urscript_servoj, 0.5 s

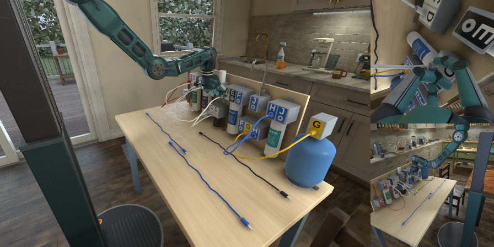R joints 3 35 70 0 -104 1, 667 -34 250, 66 -5 -75, 75 -6 66, 21, tips 0 29 107, 10 6 151, -14 8 153. Torso joints 839. Base. Camera 7 -735 579, 47 75 -46, 85 -53 0
servoj([0.0529, 0.6180, 1.2149, -0.0019, -1.8066, 0.0232])
rq_move(218)
set_thumb([0.000, 0.029, 0.107])
set_index([0.010, 0.006, 0.151])
set_middle([-0.014, 0.008, 0.153])
set_torso([0.839])
set_base([0.000, 0.000, 0.0000])

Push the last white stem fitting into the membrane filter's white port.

servoj([0.0535, 0.6470, 1.1578, -0.0016, -1.7794, 0.0232])
rq_move(222)
set_index([-0.012, -0.007, 0.134])
set_middle([0.009, -0.006, 0.137])
set_base([0.000, 0.000, -0.0001])
